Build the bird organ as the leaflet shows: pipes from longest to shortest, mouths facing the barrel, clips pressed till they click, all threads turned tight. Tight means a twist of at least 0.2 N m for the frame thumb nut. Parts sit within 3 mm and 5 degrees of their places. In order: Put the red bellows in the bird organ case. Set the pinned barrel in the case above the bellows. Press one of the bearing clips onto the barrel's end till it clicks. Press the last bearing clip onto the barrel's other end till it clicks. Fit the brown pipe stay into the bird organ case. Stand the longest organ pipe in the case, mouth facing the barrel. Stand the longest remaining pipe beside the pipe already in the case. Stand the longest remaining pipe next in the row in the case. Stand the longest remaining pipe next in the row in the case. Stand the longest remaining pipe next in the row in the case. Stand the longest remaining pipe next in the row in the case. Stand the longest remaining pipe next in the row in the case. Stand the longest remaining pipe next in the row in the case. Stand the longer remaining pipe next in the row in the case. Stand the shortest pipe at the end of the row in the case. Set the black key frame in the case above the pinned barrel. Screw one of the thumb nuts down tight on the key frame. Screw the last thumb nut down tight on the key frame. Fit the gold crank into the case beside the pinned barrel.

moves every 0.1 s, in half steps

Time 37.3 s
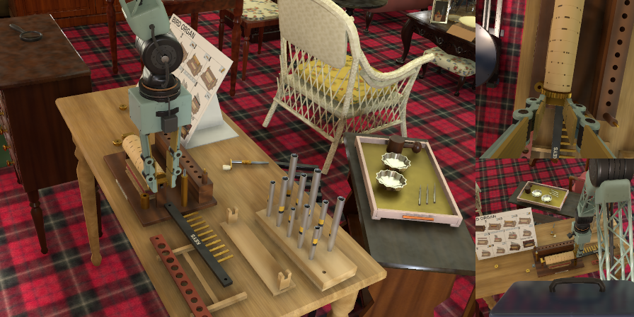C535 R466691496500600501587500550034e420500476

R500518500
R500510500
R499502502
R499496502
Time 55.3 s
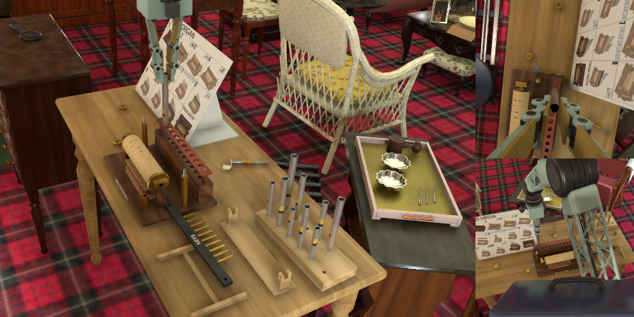C535 R460652561500600500587500549016e393491502

R500524500
R500522500
R500516500
R500508500
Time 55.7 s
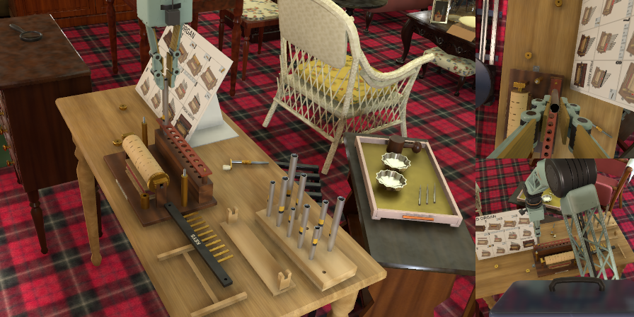C535 R460656562500600500587500549017e394493503

R500504500
hold
hold
R500502500500500500512
hold
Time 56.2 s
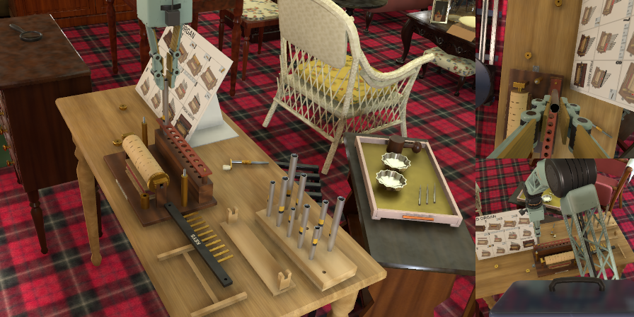C535 R460656562500600500587500549020e395493503

hold
hold
R500488500
R500470500
